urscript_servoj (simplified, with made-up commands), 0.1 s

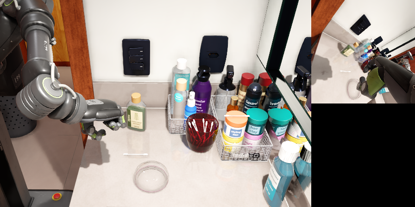R joints 136 -12 -65 105 -90 93 49, 449 -312 148, 23 2 -97, 66 73 17, 7, tips 19 34 97, 21 65 97, 6 50 70, -12 46 63, -26 44 58. Torso joints 779. Camera 552 -874 630, 1 82 -58, 100 0 1
servoj([2.3806, -0.2139, -1.1381, 1.8264, -1.5738, 1.6231, 0.8498])
rq_move(233)
set_thumb([0.019, 0.034, 0.097])
set_index([0.021, 0.065, 0.097])
set_middle([0.006, 0.050, 0.070])
set_ring([-0.012, 0.046, 0.063])
set_little([-0.026, 0.044, 0.058])
set_torso([0.779])

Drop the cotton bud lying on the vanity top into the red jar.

servoj([2.3028, -0.1837, -1.0220, 1.7507, -1.5233, 1.6172, 0.7068])
rq_move(234)
set_thumb([0.019, 0.036, 0.097])
set_middle([0.006, 0.050, 0.071])
set_ring([-0.012, 0.047, 0.063])
set_little([-0.026, 0.044, 0.057])
